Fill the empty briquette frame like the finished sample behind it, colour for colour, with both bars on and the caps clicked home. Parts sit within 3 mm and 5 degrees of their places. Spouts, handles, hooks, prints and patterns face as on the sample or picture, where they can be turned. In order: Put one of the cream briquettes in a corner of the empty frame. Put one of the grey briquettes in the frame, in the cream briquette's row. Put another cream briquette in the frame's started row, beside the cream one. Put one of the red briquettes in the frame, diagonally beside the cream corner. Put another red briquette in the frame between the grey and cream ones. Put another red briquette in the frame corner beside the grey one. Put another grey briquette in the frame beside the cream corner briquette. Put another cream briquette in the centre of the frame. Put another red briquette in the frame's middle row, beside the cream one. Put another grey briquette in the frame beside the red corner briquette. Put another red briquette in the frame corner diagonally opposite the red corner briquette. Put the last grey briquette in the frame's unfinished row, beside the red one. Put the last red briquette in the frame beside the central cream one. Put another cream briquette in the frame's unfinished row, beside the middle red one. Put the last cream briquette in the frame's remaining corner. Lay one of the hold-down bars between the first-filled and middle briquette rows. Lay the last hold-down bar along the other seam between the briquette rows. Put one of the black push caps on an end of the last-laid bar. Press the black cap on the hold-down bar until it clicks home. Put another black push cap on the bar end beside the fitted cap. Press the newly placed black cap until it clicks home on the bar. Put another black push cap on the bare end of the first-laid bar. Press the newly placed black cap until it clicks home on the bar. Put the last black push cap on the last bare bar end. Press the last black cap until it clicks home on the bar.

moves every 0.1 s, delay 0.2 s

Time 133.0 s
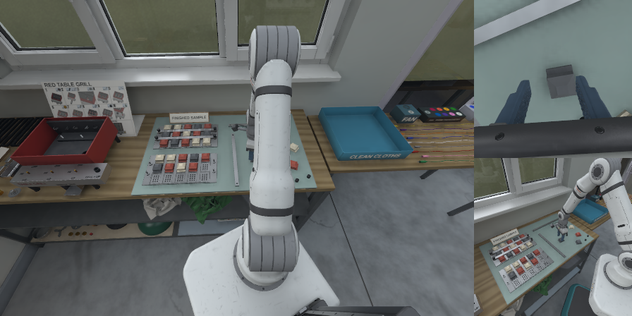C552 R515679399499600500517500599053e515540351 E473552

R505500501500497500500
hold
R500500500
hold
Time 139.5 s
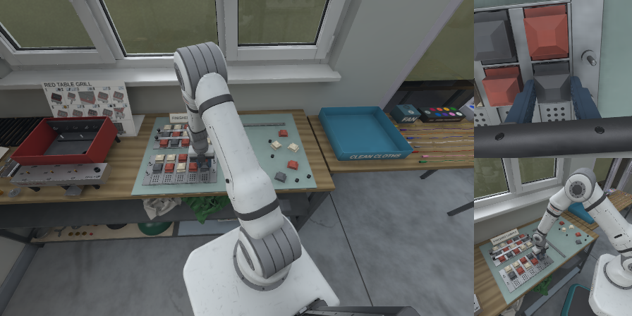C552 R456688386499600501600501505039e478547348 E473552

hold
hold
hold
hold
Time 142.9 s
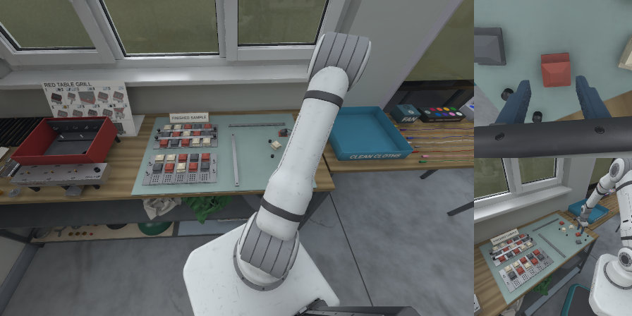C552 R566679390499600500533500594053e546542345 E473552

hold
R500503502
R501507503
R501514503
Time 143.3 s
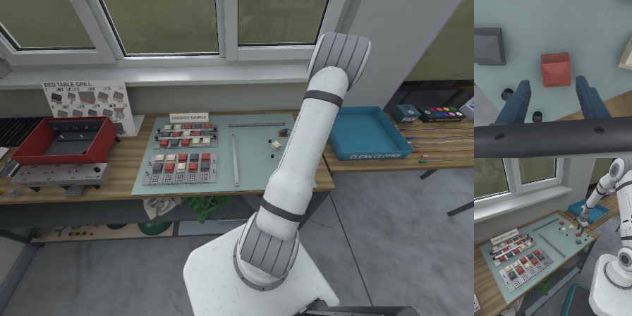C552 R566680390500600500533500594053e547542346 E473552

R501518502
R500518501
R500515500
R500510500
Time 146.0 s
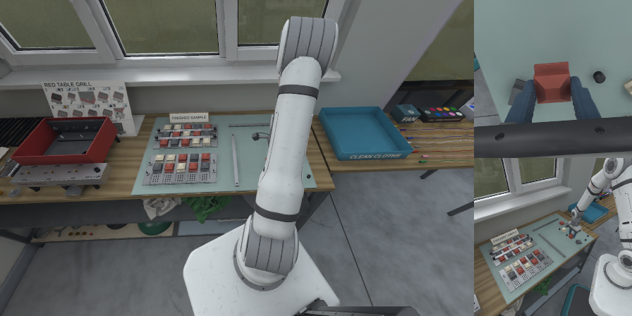C552 R534676386500600500496500600039e529535344 E473552

R443496494500481501500
R443496493500481501500
R443496493500481501500
R443497493500481501500
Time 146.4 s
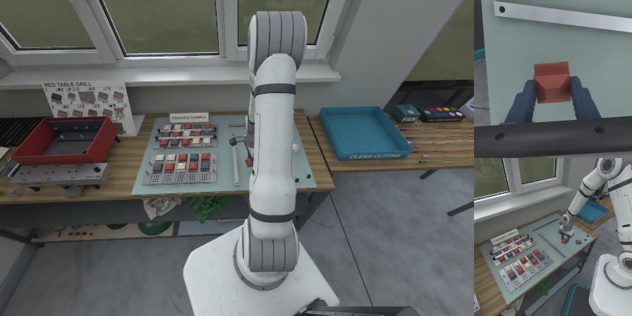C552 R510674383500600500469500595039e514533343 E473552

R443498494500481501500
R443498494500481500500
R443498494500480500500
R443499493500480501500
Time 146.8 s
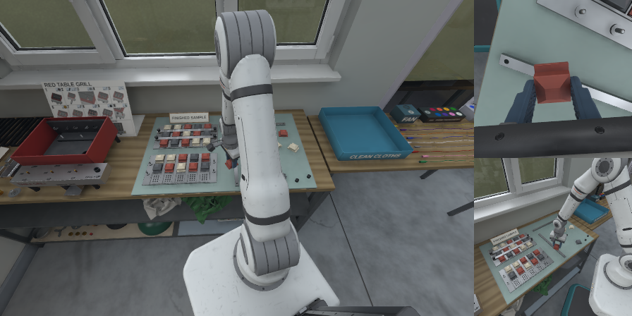C552 R484673380500600500441500581039e497532339 E473552

R443500493500481501500
R442500494500481501500
R442501494499481500500
R443502494500481501500
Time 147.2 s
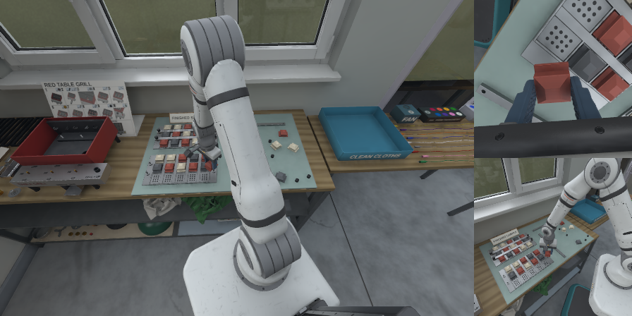C552 R460673377500600501421500562039e483534336 E473552

R443503493500481501500
R443503493500481501500
R443504493500481500500
R443505494500481500500
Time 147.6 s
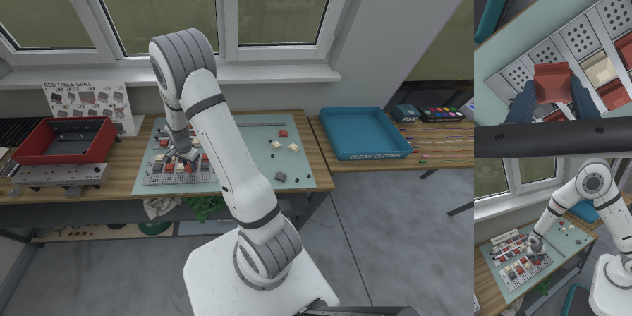C552 R439674374500600500409500541039e473537334 E473552

R443506493500481501500
R444506493500482501500
R450505494500484501500
R458505495500486500500
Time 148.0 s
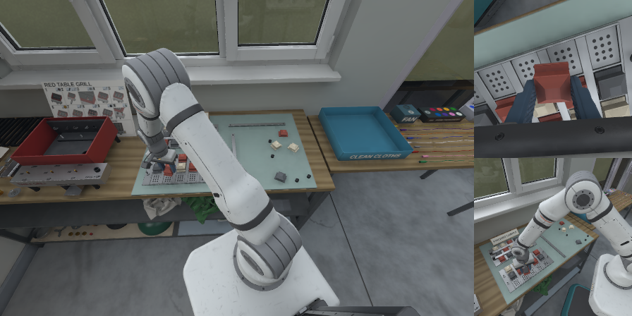C552 R416676371500600500401500515039e460544332 E473552

R470503497500490501500
R482502498500493501500
R492500499
hold
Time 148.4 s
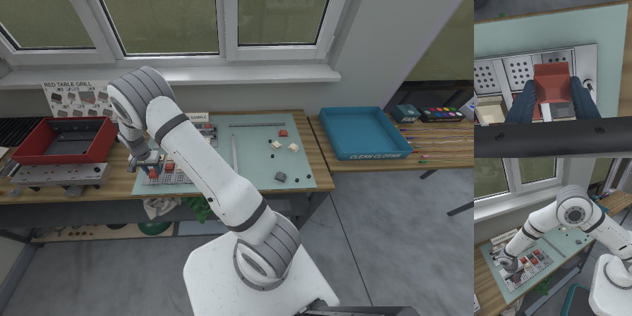C552 R399678369499600500400499496039e451552330 E473552

hold
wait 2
R500504500
R500508499
R500514499
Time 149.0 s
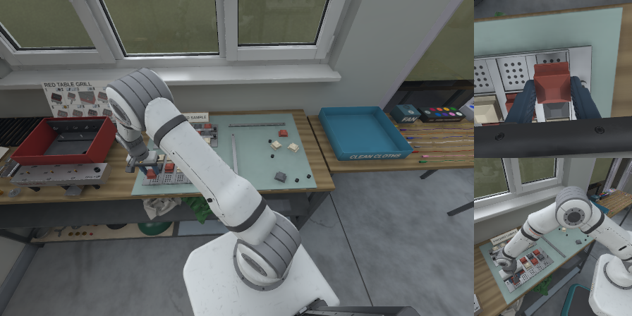C552 R399678369499600500400499495039e450553330 E473552

R500517500
R500517500
R500513500
R501509499
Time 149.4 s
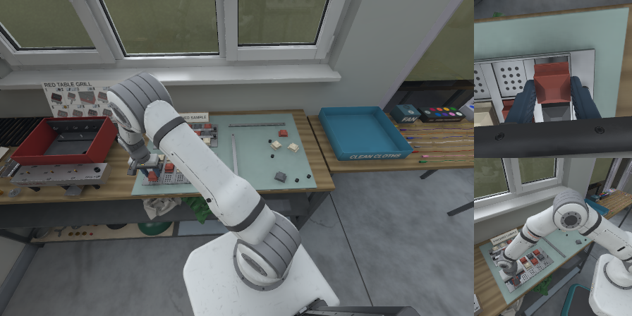C552 R399683369499600500400499495039e448556331 E473552

R500505500
R500502500
R500500500500500500510
R500500500500500500508
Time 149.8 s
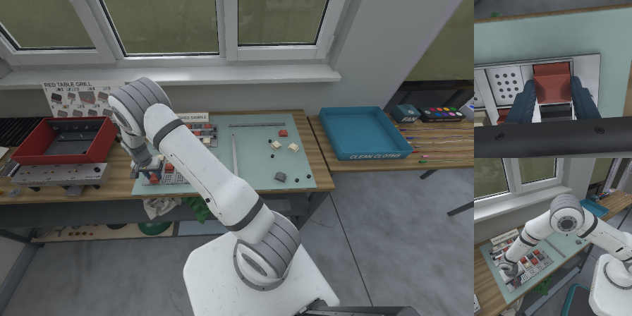C552 R399688369499600500400499495039e447559332 E473552

R500500500
hold
hold
hold
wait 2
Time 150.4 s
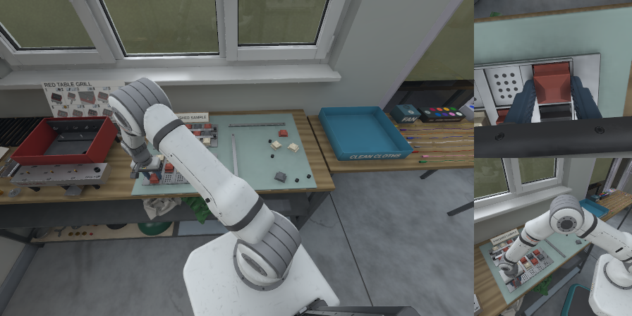C552 R399688369499600500400499495047e447559332 E473552

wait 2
R500494500
R502488500
R511480500500504499500
R523477500500509499500
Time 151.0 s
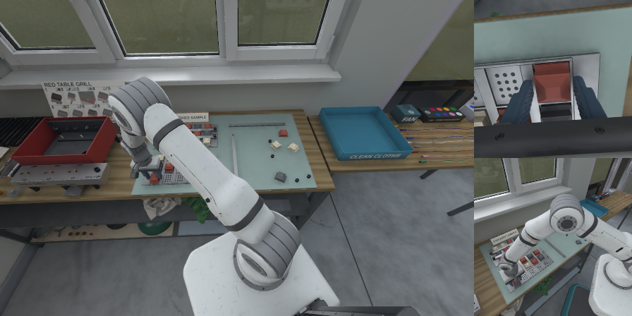C552 R399686369499600500400499495047e448557331 E473552

R536481500499515498500
R546488500499518498500
R550493501499520498500
R550495501500520498506
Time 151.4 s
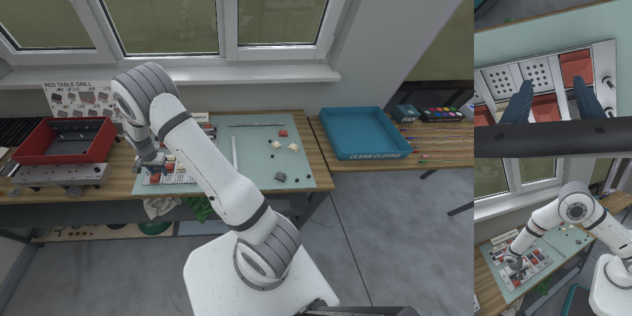C552 R412678369501600499401501514047e456548331 E473552

R550496500500520497500
R550496500500519497500
R550495501500519497500
R551496500500520497500
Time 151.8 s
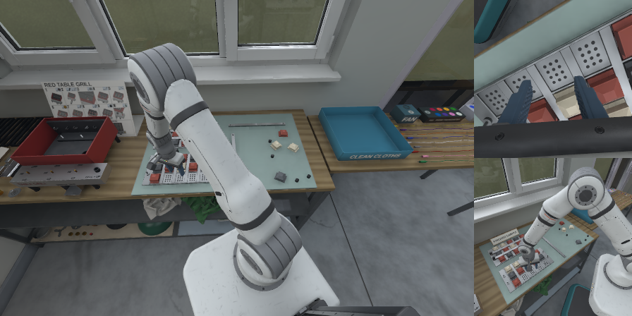C552 R433677369504600498409504541053e466541333 E473552

R550496500500520497500
R550496500500520497500
R550496501500520497500
R550497501501519497500
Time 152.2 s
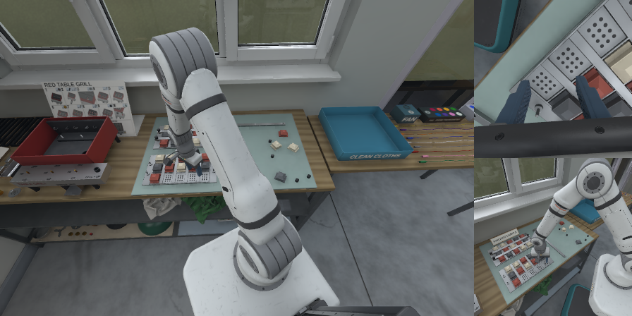C552 R454675370506600497424507565053e476536334 E473552

R550498500501519497500
R549498500501520497500
R549498501501520497500
R550499501501519497500
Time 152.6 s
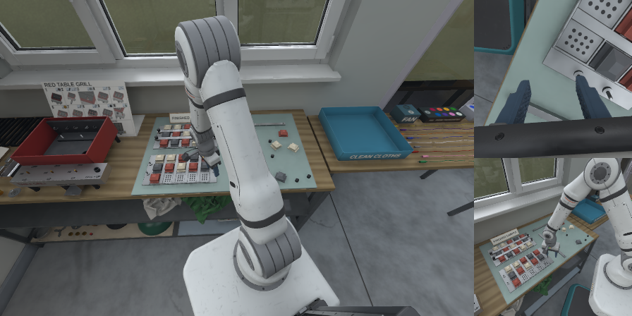C552 R474674370509600496446508584053e487533336 E473552

R550500500501519496500
R550500500501520496500
R550501500501520496500
R550502501502519497500
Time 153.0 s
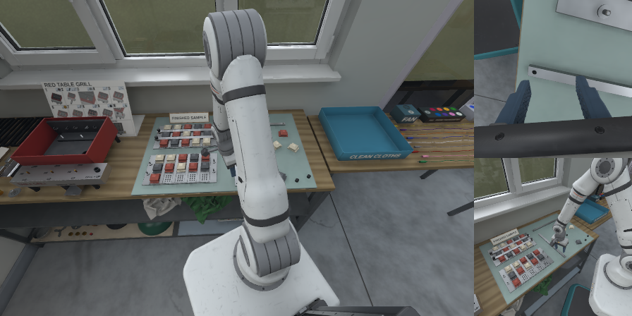C552 R495674371512599494472509595053e499531338 E473552

R550503501502519496500
R550503500502520496500
R550504500502520496500
R550505501502519496500
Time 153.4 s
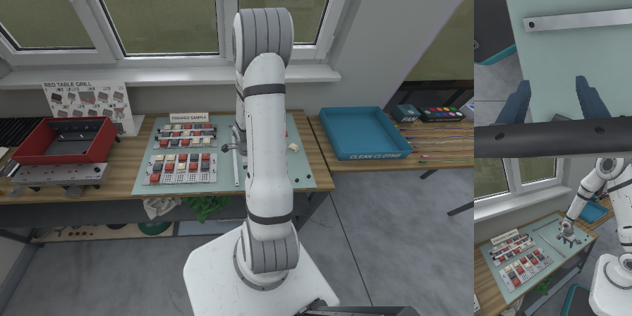C552 R516675371514599493500507600053e511531341 E473552

R550505501502519496500
R549505501503519496500
R544505501503517496500
R537505501502514497500
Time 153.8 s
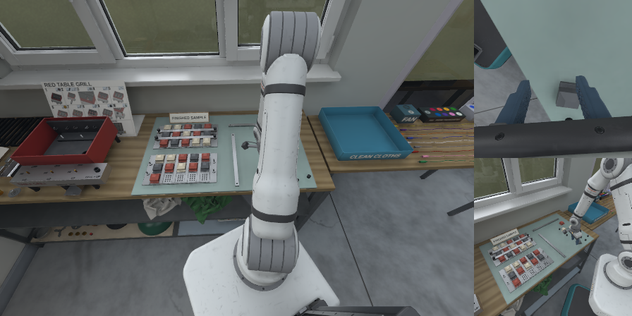C552 R534677371516598492524504597053e520533342 E473552

R526503501501510497500
R517502500501506498500
R507501500500503499500
R502500500
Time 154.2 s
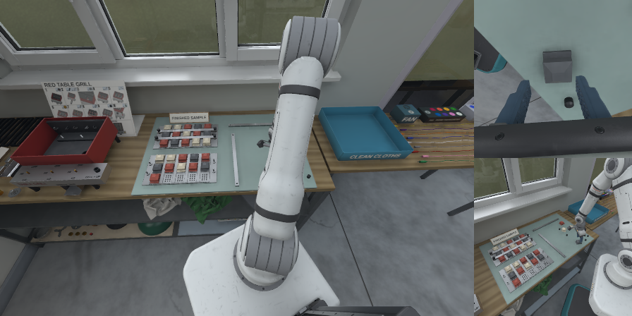C552 R548679372518598491543500591053e530535344 E473552

hold
hold
R501503502
R501507503
R501514503
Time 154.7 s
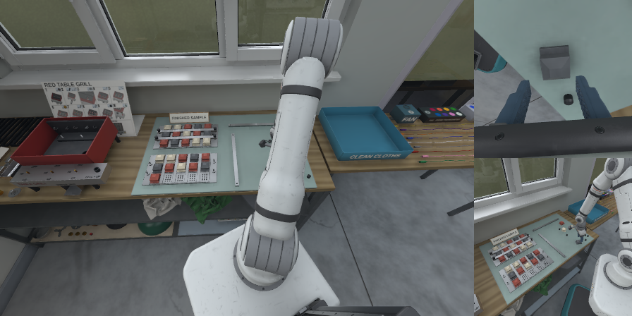C552 R549679372519598491543500590053e531536344 E473552

R501518502
R500518500
R500515500
R500510499
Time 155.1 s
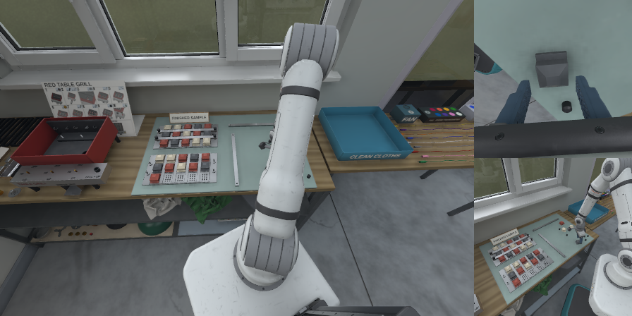C552 R549685373519598491543500590053e532541349 E473552

R500506500
hold
hold
R500500500501500500478
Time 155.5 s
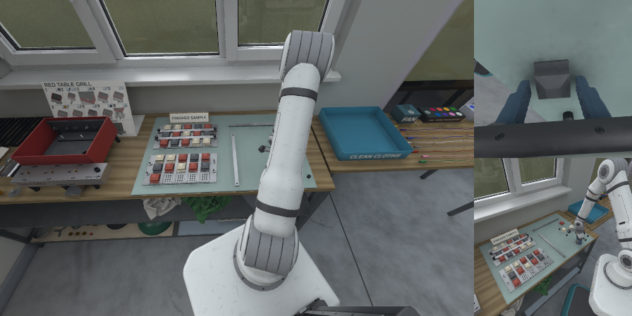C552 R549689373519598491543500590053e532543351 E473552

hold
hold
hold
hold
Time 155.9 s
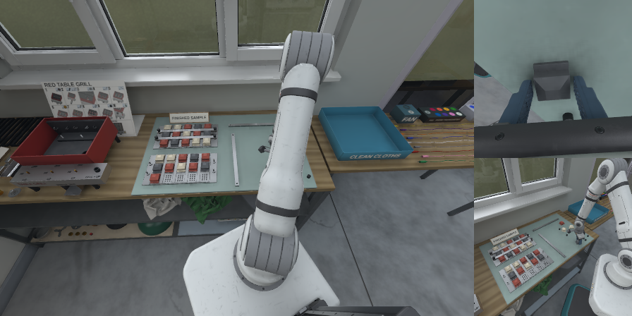C552 R549689373519598492543500590040e533543351 E473552

hold
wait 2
R500494500499500500490
R499487500
R493477500500501500500
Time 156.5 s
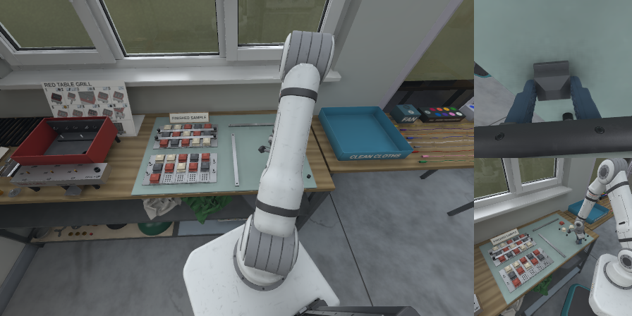C552 R549688373519598491543500590039e532543351 E473552

R484471499501503500500
R468473499501507500500
R452481499501511501500
R443490500500513501500
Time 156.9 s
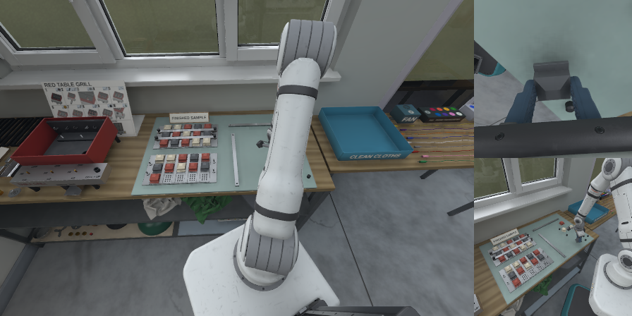C552 R542678373518598491548499588039e526535344 E473552

R441494499500514501500
R441496499501514501500
R441496499501513501500
R441496499500513501500
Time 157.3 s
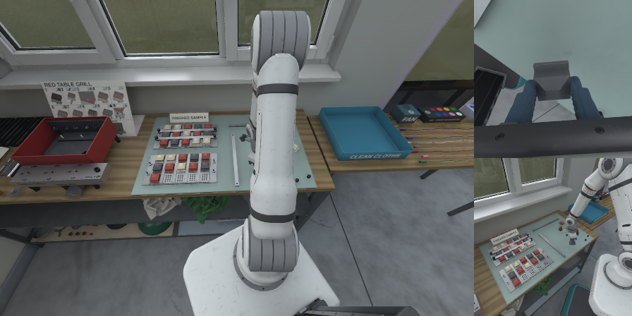C552 R522675372516598489561499579039e516532342 E473552

R441496499500514501500
R441497500500514501500
R441497500500514501500
R441498499500514501500
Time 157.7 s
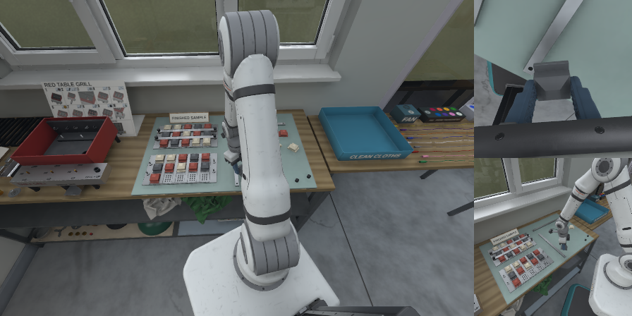C552 R498673371513598487575499566039e502532340 E473552

R441499499500514501500
R440500499500513501500
R440501500500513501500
R440502500500514501500
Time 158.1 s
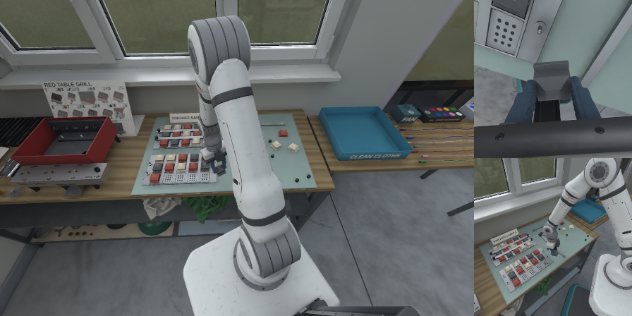C552 R470672371509598484588500548039e486535338 E473552

R441503500500514501500
R441505500500514500500
R441506500499514500500
R441507500499514500500
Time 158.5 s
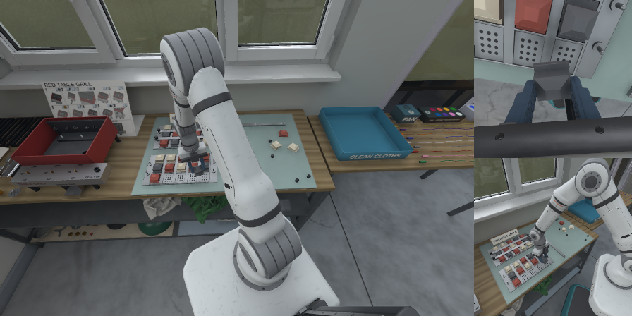C552 R449673370506598483594500533039e477538337 E473552

R442507500499513501500
R448507499500512501500
R456506499500510500500
R469505500500507500500
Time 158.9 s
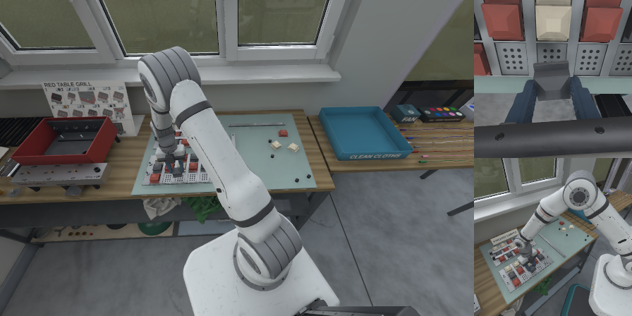C552 R423676369502598481599500513039e462548337 E473552

R481503500499505500500
R491501500
hold
hold
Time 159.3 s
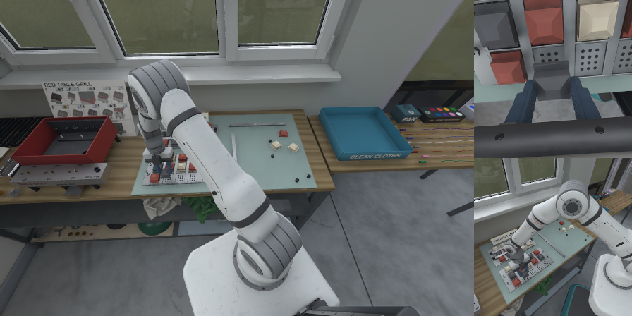C552 R414677369501598480600500505039e458552337 E473552

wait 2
R501503500
R501508500
R500514500
R500517500
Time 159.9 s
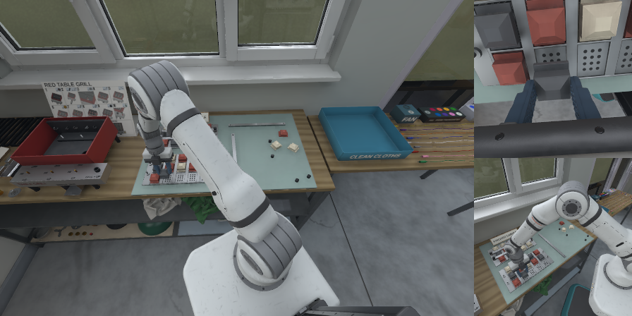C552 R413679369501598480600500505039e457553337 E473552

R500517500
R500514500
R500509500
R500505500
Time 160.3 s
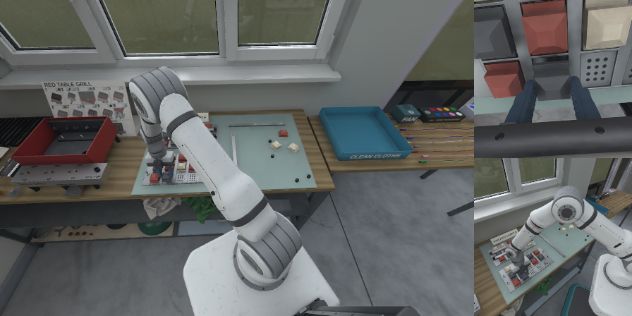C552 R413686369501598480600500505039e455557339 E473552

hold
R500500500500500501510
R500500500500500501508
hold
